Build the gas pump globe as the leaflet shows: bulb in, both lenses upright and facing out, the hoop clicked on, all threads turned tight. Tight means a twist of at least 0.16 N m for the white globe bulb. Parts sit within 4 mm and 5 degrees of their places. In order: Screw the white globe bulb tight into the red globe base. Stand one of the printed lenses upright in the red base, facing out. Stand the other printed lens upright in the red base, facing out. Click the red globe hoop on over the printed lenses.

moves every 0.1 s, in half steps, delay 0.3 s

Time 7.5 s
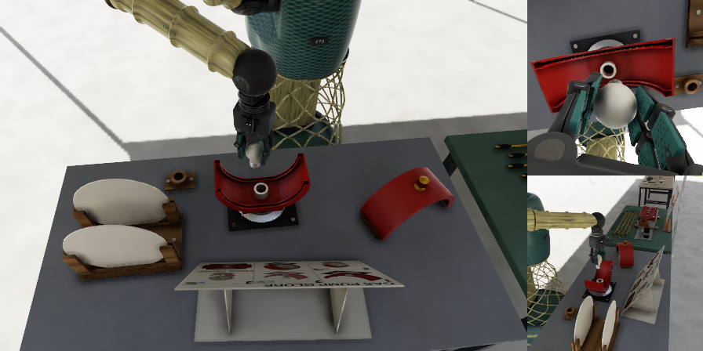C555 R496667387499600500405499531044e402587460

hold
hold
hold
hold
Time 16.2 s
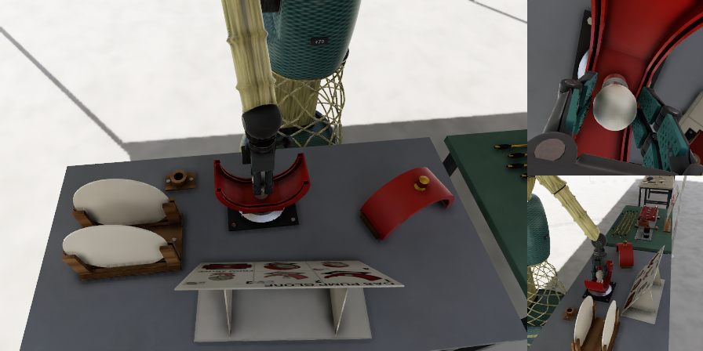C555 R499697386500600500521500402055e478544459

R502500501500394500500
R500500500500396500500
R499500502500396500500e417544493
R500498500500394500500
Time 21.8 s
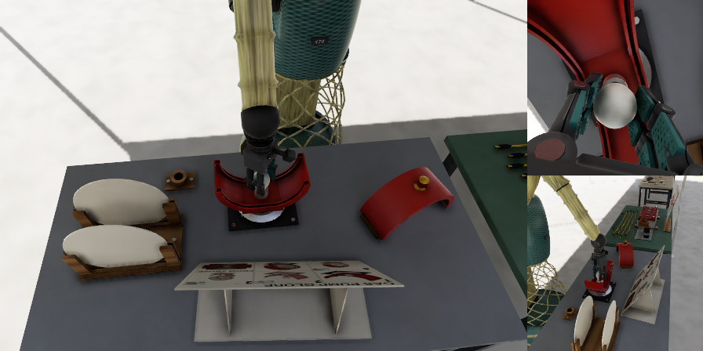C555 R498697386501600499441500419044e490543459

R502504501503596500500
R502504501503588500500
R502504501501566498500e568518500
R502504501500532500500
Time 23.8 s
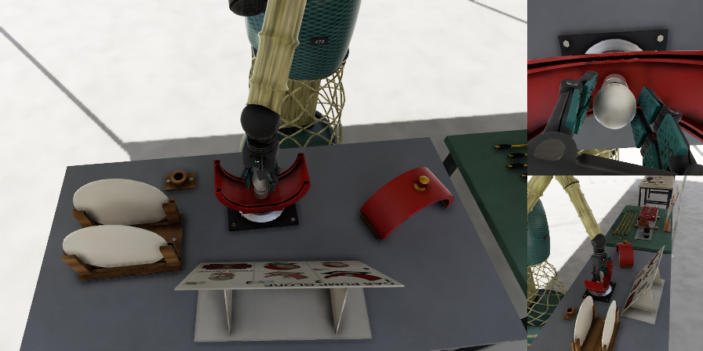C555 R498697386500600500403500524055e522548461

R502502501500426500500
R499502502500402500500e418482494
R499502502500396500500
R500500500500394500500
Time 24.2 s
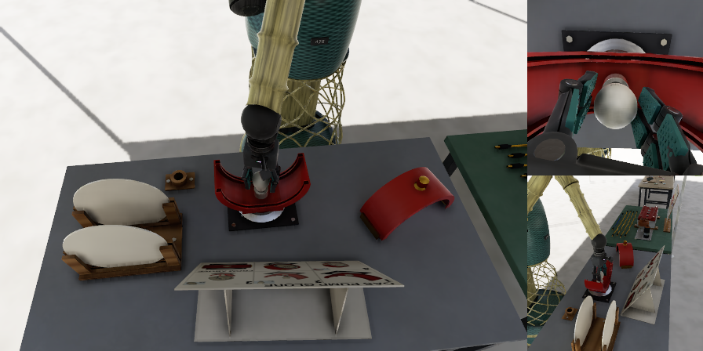C555 R498697386500600500400500508055e521547461

R502498501500394500500e412492495
R500498500500394500500
R500500500500396500500e411500494
R500500500500396500500
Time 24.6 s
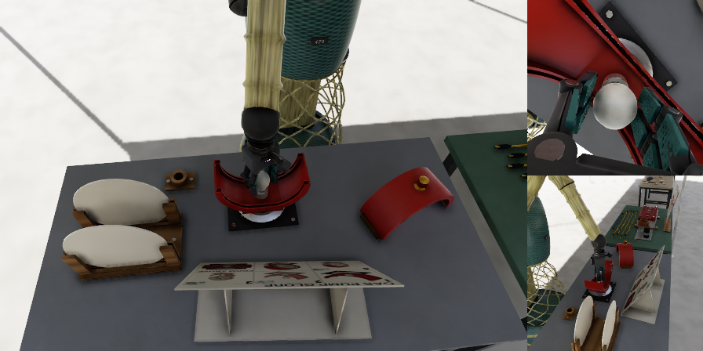C555 R498697386500600500424500435055e504544460

R500498500500394500500
R500498500500394500500e412512495
R502498501500394500500
R500500500500396500500
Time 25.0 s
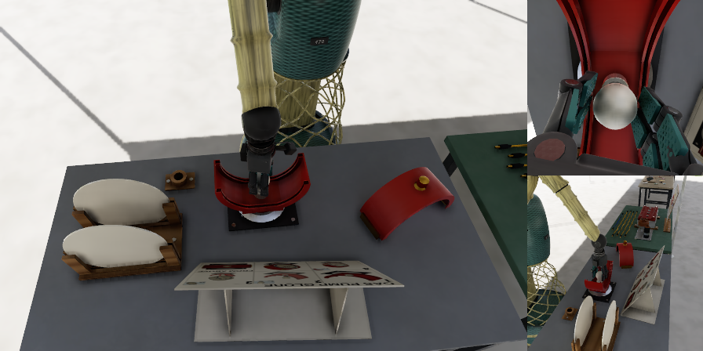C555 R498697386500600500493500400055e485544458

R500500500500396500500e409526492
R500500500500396500500
R499500502500394500500
R500500500500394500500e412540492
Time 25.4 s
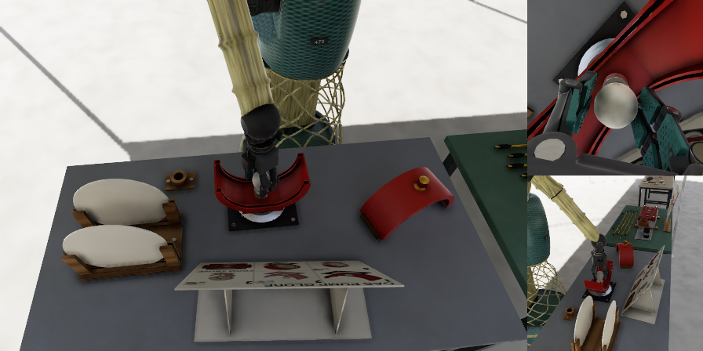C555 R498697386500600500566500425055e467547457

R502500501500396500500
R500500500500394500500e419548493
R500500500500394500500
R500500500500396500500
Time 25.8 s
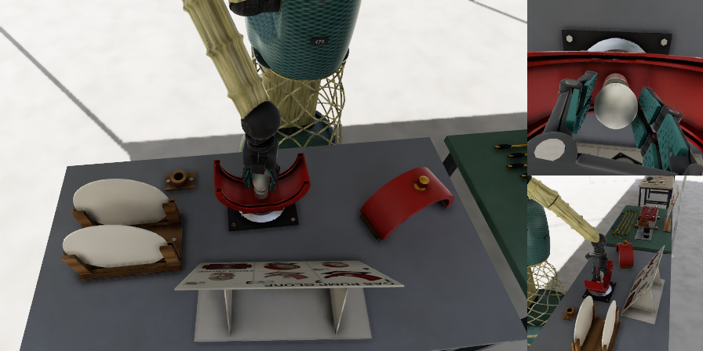C555 R498697386500600500600500494055e448554456

R502500501500394500500e437550493
R502500501500394500500
R500500500500394500500e447550494
R501500498500394500500
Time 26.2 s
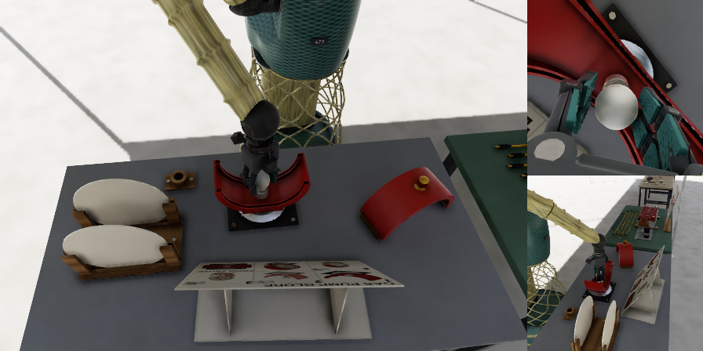C555 R498697386500600500574500567055e433564454

R502500501500396500500e458544495
R502500501500396500500
R500500500500394500500e465542496
R500500500500394500500
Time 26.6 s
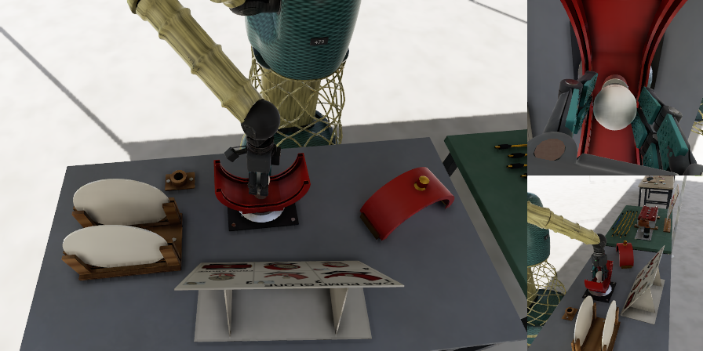C555 R498697386500600500504500600055e421575453

R500500500500394500500e472538496
R502500501500394500500
R502500501500394500500e477534497
R502500501500422500500
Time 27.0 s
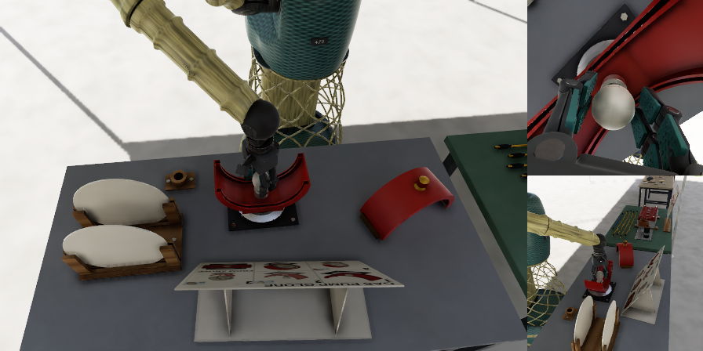C555 R498697386500600500432500573055e414584452

R500500500500464500500
hold
R502498501500500500481
hold
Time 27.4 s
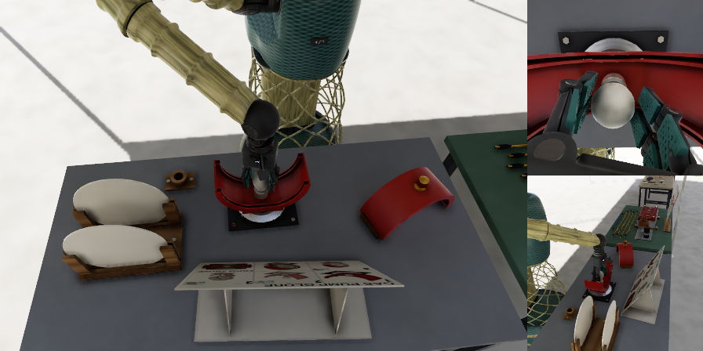C555 R498697386500600500402500520055e409590451

hold
hold
R497500500500502500500
R497500500500528500500
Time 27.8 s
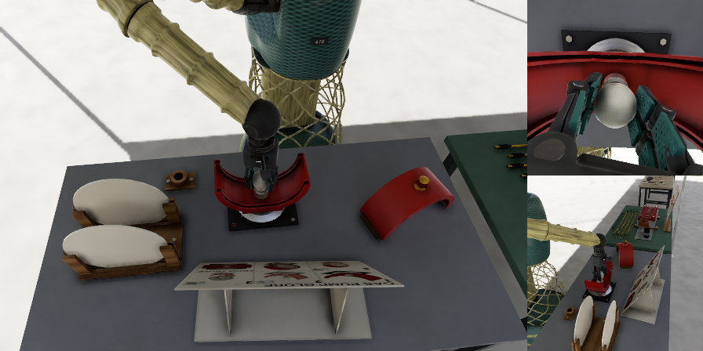C555 R499697386500600500401500516045e409590451

R497500500500570500500e510482503
R497502500500598500500
R497502500500606500500e520468503
R497502500500610500500
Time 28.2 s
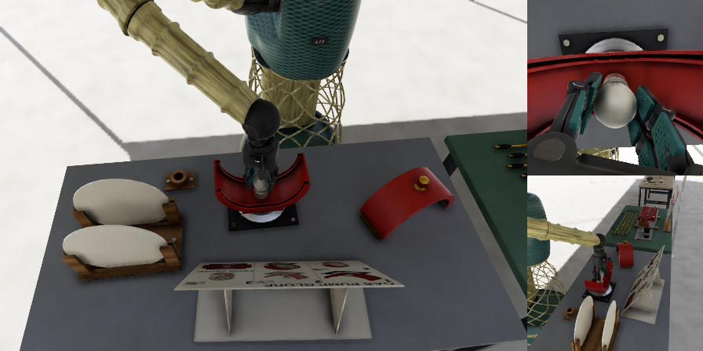C555 R499697386500600500405500530044e410589451

R497502500500612500500e526464505
R497502500500612500500
R497502500500612500500e535458504
R497502500502612501500
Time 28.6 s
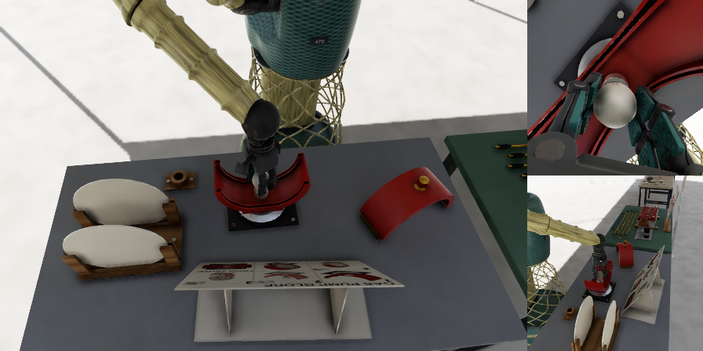C555 R498697386500600500454500589044e414583451

R497502500502612501500e546454506
R497502500502614501500
R497502500502614501500e556452506
R497502500502612501500
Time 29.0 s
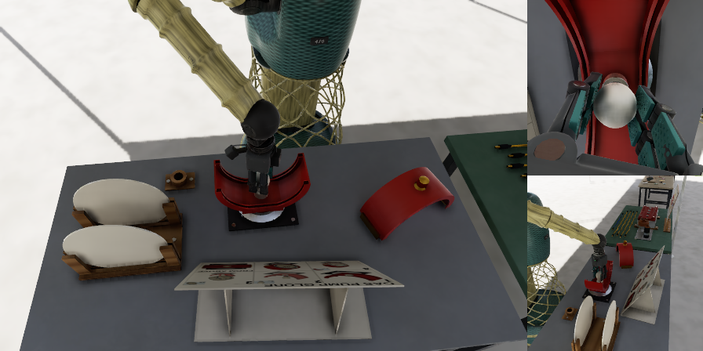C555 R498697386501600500534500594044e422574452

R497502500502612501500e568450505
R499502502502612501500
R499502502503614500500
R499502502503614500500e582458506
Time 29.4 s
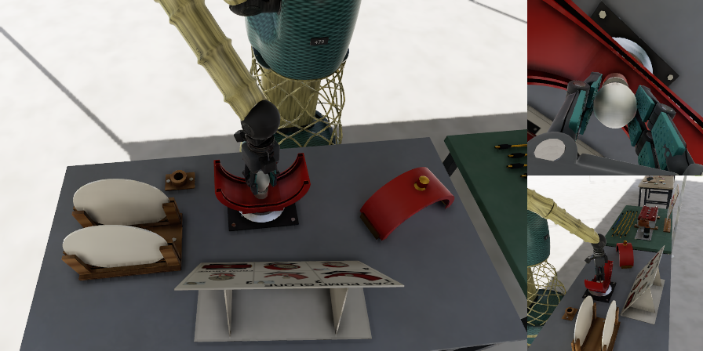C555 R498698386501600499592500539044e434563454

R499502502502612501500
R499502502502612501500e589464506
R499502502502612501500
R499502502502612501500e593474507
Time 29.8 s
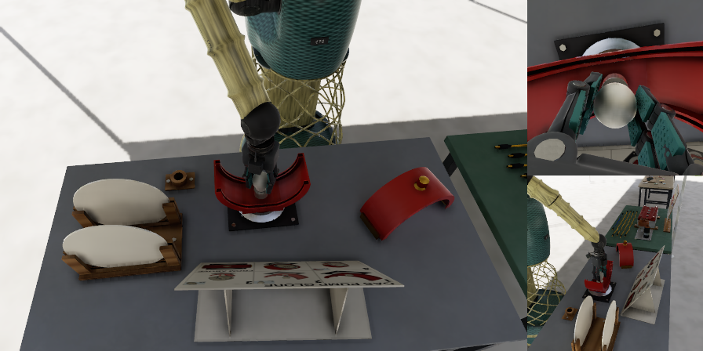C555 R498698386501600500591499458044e450553456

R499502502500612503500
R499502502500612503500e599482507
R499502502502612501500
R499502502502612501500
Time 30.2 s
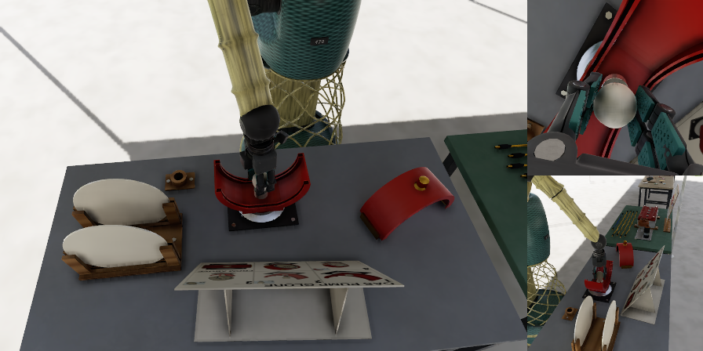C555 R498698386501600500530500405044e468547457

R499502502503612502500e599498504
R502502501503612502500
R502502501503612500500e593506502
R500502500503598500500
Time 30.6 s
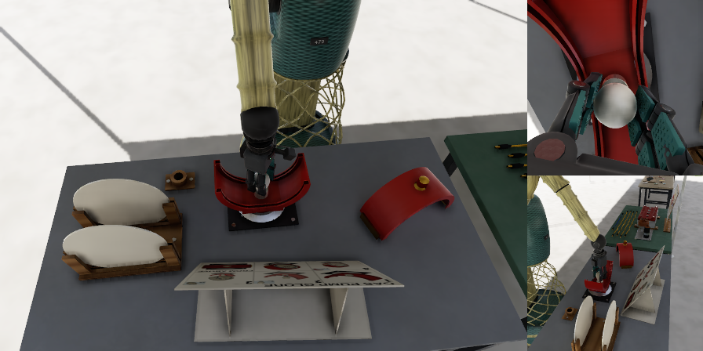C555 R498698386501600499451500413044e488544459

R499502502503572500500e573512501
R500502500503550500500e566514501
R502502501502542501500
R502502501500534500500
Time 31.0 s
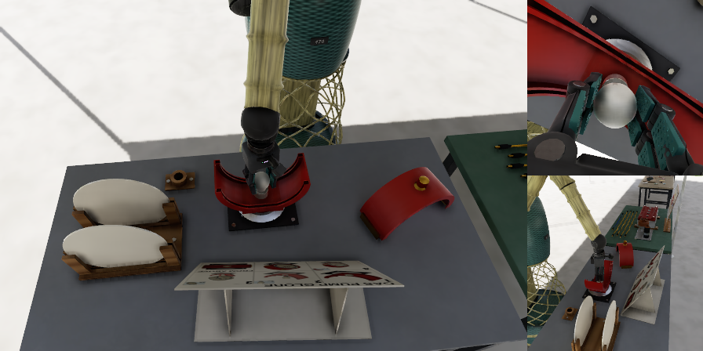C555 R498698386500600500404500471044e507544460

hold
hold
R500502500500502500516
hold
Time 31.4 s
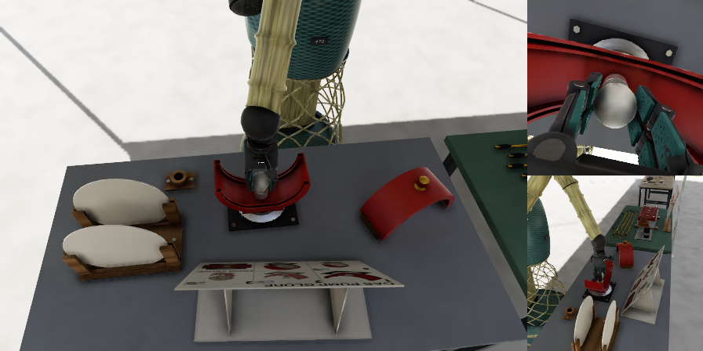C555 R498698386500600500400500497044e518547460

hold
hold
hold
hold
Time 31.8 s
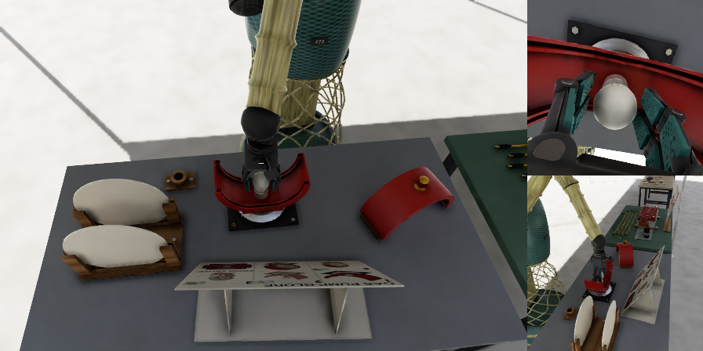C555 R498698386500600500400500498061e518547460

R502472501
R502440501500496500500
R500408503500482500500
R499396502500470500500e479454562
R497390500500464500500e469454565
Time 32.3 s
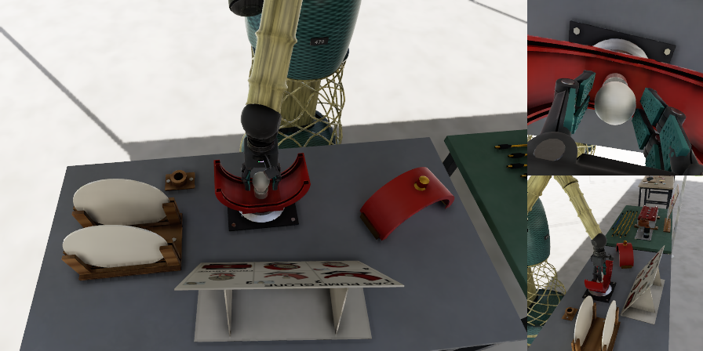C555 R498694386500600500400500498061e519546462

R494390498503462500500e465458561
R486400492502460501500
R475414483500460500508
R459432475501462498500
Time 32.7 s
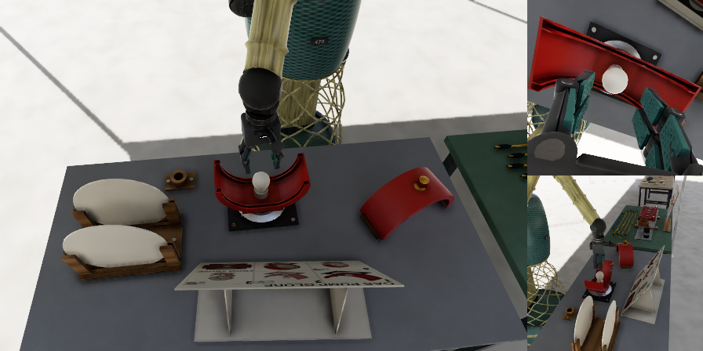C555 R498672386500600499403500476061e516537475

R444448468501462498500
R433462460500462500500e420498485
R425472453499462502500e416506477
R414482450499462502500e414512468
